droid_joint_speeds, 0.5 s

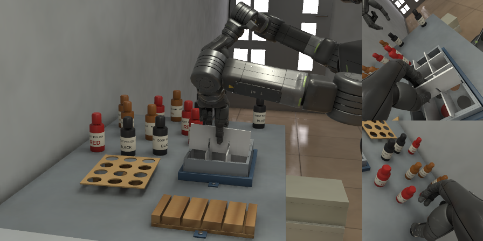R joints 125 50 -93 111 -98 75 -129, 529 -168 984, 0 0 -100, 98 21 0, 44, tips 15 17 124, 23 76 125, 6 76 125, -10 40 66, -21 39 60. L joints 102 40 -82 60 128 -93 -81, 571 222 898, -3 -8 -100, 27 96 -8, 0, tips 17 -39 124, 24 -51 126, 7 -52 124, -10 -43 56, -22 -42 51. Torso joints 165. Base. Camera 767 1329 1243, -9 -96 -26, -100 8 2

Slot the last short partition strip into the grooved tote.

[0.00, 0.00, 0.00, 0.00, 0.00, 0.00, 0.00, 0.54, 0.000, 0.000, 0.000, 0.000, 0.000, 0.000, 0.000, 0.000, 0.000, 0.000, 0.000, 0.000, 0.000, 0.000, 0.000, -0.03, -0.06, -0.02, -0.10, 0.00, -0.06, 0.00, 1.00, 0.000, 0.000, 0.000, 0.000, 0.000, 0.000, 0.000, 0.000, 0.000, 0.000, 0.000, 0.000, 0.000, 0.000, 0.000, 0.000, 0.000, 0.000, 0.000]
